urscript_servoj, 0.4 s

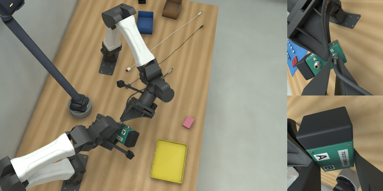R joints 44 -47 141 52 71 -116, 212 -127 953, 15 61 -78, -19 -76 -63, 60. L joints 44 11 112 26 35 71, 211 -72 974, -36 -79 -50, -36 61 -71, 12. Camera 351 -604 2168, -6 48 -88, 98 20 4
servoj([0.7650, -0.8287, 2.4664, 0.9054, 1.2329, -2.0212]) # right
rq_move(52) # right
servoj([0.7666, 0.1919, 1.9556, 0.4607, 0.6150, 1.2365]) # left
rq_move(215) # left

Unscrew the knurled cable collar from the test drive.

servoj([0.7650, -0.8287, 2.4665, 0.9054, 1.2309, -2.0212]) # right
rq_move(86) # right
servoj([0.7580, 0.1748, 2.0001, 0.4272, 0.6017, 1.3039]) # left
rq_move(147) # left
